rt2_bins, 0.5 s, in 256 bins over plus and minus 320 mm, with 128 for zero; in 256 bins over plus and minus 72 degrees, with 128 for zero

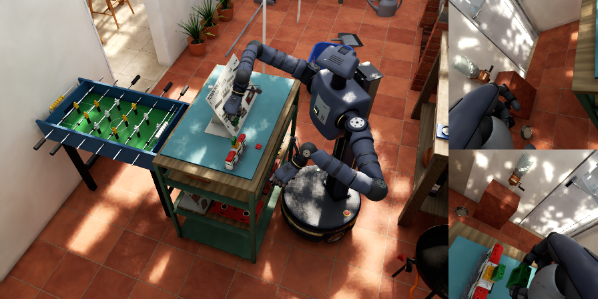R 563 -66 1135, 0 -1 -100, 80 60 0, 15, tips 15 26 124, 15 65 126, 7 45 62, -10 43 56, -22 42 51. L 477 300 1043, 0 0 -100, -100 0 0, 35, tips 15 -12 111, 15 -81 112, 6 -43 74, -10 -40 66, -21 -39 59. Base. Camera 955 1174 2437, -16 -63 -76, -94 33 -7

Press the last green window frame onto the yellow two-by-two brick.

0 130 141 94 128 128 142 255 128 128 128 128 128 128 128 128 128 128 128 128 128 128 128 128 128 128 128 128 128 160 128 128 128 128 128 128 128 128 128 128 128 128 128 128 128 128 128 128
